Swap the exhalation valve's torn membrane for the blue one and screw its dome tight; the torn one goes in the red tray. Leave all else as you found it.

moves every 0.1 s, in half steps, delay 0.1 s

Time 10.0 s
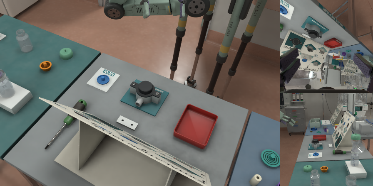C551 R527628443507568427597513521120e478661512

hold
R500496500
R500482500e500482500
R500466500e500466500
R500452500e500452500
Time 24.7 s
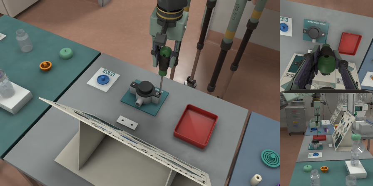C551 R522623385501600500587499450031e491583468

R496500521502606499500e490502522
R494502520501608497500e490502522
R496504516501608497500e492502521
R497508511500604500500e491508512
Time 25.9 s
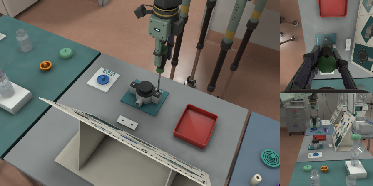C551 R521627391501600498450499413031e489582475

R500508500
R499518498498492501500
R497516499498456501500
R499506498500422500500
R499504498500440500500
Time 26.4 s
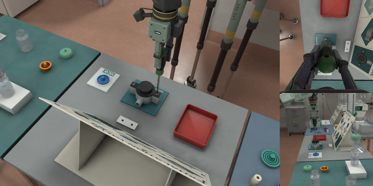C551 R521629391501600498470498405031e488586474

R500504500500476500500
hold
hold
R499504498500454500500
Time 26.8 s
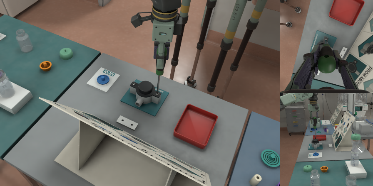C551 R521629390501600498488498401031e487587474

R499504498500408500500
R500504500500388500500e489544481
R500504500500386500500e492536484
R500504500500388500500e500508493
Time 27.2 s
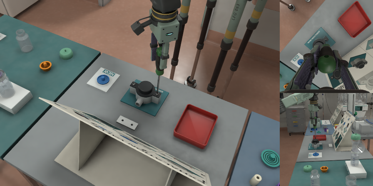C551 R521629390502600499550498413031e486594470

R500504500500388500500
R500504500500388500500e501498497
R500504500500386500500e501500495
R500504500500386500500e504490500
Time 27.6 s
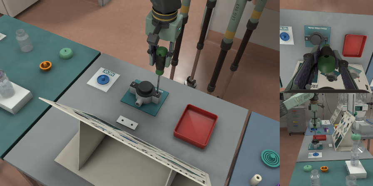C551 R521629390502600501597498478031e486594469

R500504500500386500500
R500504500500384500500e502494499
R500504500500386500500e503490501
R501504502498390501500
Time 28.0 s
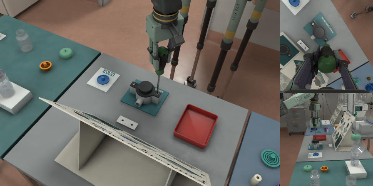C551 R521629390501600502581498558031e487592469

R500504500498390501500e500500500
R500504500500388500500
R500504500500388500500e499500503
R500504500498386501500e500496504
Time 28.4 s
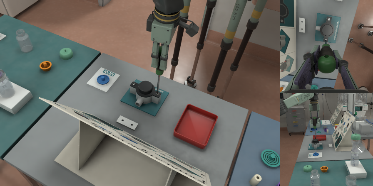C551 R521629390499600502513498599031e487593468

R498504501500386500500e498504504
R497504499500386500500e499498505
R499504498500388500500
R500504500498386501500e499498505
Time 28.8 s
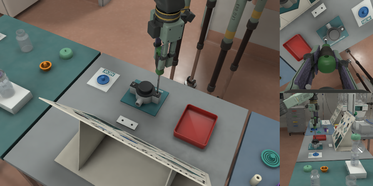C551 R521629391498600500435498576031e486593469

R500504500498394501500e497500507
R499504498500432500500
R499504498
hold
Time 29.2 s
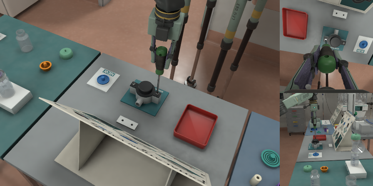C551 R521629390498600499403498525031e486593469

R500504500498500501500
hold
hold
R500496500500506500500
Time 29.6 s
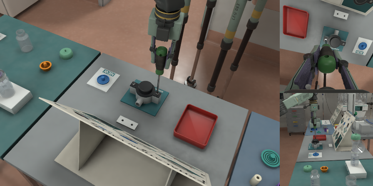C551 R521629391498600499403498524031e486593470

R500490500500520500500
R501490502500558500500
R501494502500594500500
R500498500500612500500
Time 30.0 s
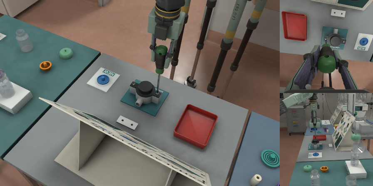C551 R521627391498600500415498552031e487589471

R501500497500616500500
R502498499500618500500
R500498500500618500500e508484505
R500498500500620500500e498508497
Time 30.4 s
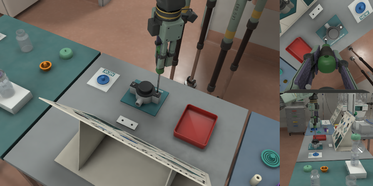C551 R521627390498600502473498596031e490583472

R501500497500618500500e499504498
R501500497500616500500e499502498
R500500500500616500500e501498502
R499500498500618500500e498502501
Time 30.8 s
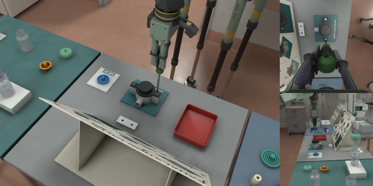C551 R522627390500600502565498576031e490584472

R497498499500616500500e499498503
R500500500500618500500e497506502
R500500500500618500500e499498505
R499500498500620500500e496504505
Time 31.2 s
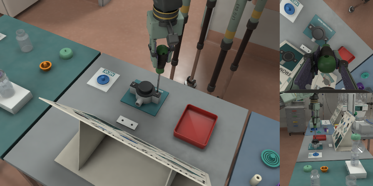C551 R521627390502600502600498499031e489584472

R498498501500618500500e497502507
R498500501500618500500e496506505
R498500501500620500500e498504504
R498500501502618499500e499498505
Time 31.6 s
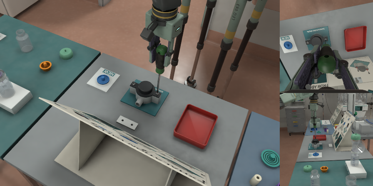C551 R521627390502600499563498422031e489585473

R499500503502618499500e497504502
R501498502500616500500e499500503
R500502500500610500500e497506499
R500508500500572500500
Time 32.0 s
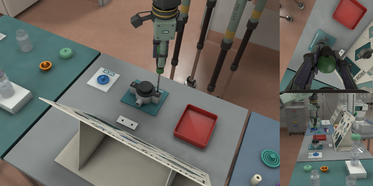C551 R521627390501600498482498402031e488585474

R500514500500518500500
R500510500500454500500e490528492
R499504498500408500500e492530486
R501504497500384500500
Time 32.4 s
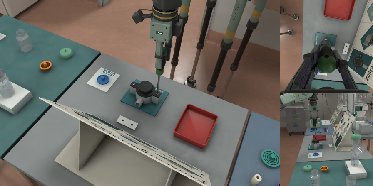C551 R521629390501600498485498401031e487589472

R500504500500382500500
R502504499500378500500
R499504498499380498500e499508494
R500504500499378498500
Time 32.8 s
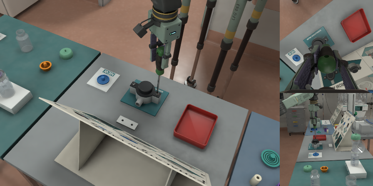C551 R521629390502600500565499424031e486593470

R502504499500378500500e502498496
R502504499500378500500e503500493
R502504499500380500500e504490500
R501504502500378500500
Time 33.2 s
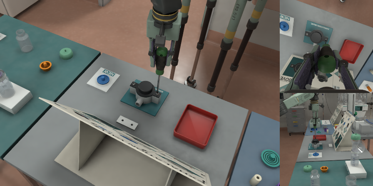C551 R521629390502600502600498502031e487593469

R501504502500378500500e501500497
R500504500500380500500e500498500
R500504500500380500500e502492503
R501504502500380500500e499500503
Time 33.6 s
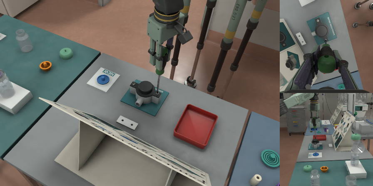C551 R521628390500600502561498579031e487592468

R501504502500380500500e497506502
R498504501500378500500e499498505
R498504501500380500500
R498504501500378500500e497502507
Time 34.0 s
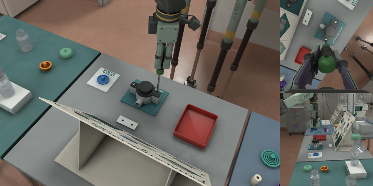C551 R521628391498600501477498597031e487593469

R497504499500380500500e498502504
R497504499500378500500e498496508
R500504500500388500500e499500505
R500504500500426500500
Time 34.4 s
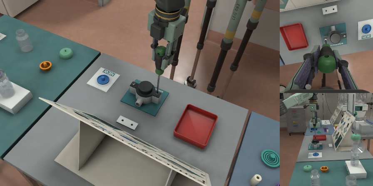C551 R521628391498600499411499545031e486592470

R500504500500472500500
hold
hold
R500496500500506500500
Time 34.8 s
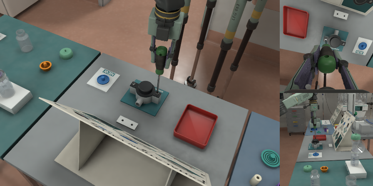C551 R521628391498600499403498525031e486593470

R500490500500518500500
R500490500500556500500
R500494500500594500500
R502498499500614500500
